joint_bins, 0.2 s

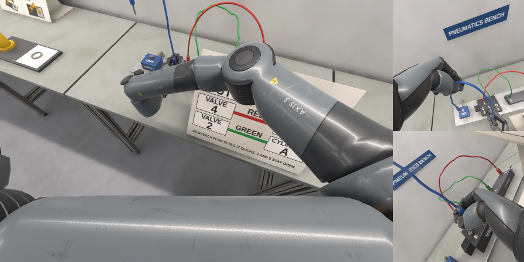R joints 89 -2 -101 58 -164 103 24, 649 88 148, 99 14 -4, 14 -99 5, 0, tips 18 44 120, 24 54 123, 6 50 121, -13 40 65. L joints 96 51 -44 63 89 -85 28, 702 154 503, -6 -33 -94, -97 24 -3, 0, tips 16 -43 124, 24 -51 125, 6 -46 124, -14 -43 57. Torso joints 683. Base. Head 0 62. Camera 115 0 559, 47 0 -88, 0 -100 0

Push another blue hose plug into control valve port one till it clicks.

128 128 128 128 128 128 128 0 128 131 127 128 126 127 128 127 127 128 128 127 128 128 128 128 128 128 128 0 128 128 128 128 128 128 128 128 128 128 128 128 128 128 128 128 128 128
